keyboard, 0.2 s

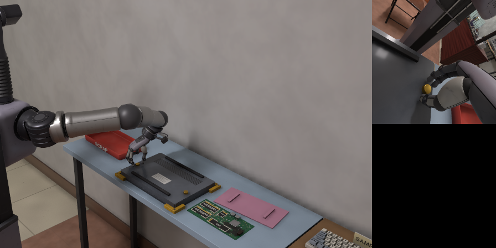R -172 946 1633, 1 100 0, -95 1 -33, 25, tips 12 21 105, 20 58 106, 5 58 105, -8 34 51. Base. Camera 991, 1 43 90, 100 -3 0

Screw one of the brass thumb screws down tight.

> q24 ring 0 1 4
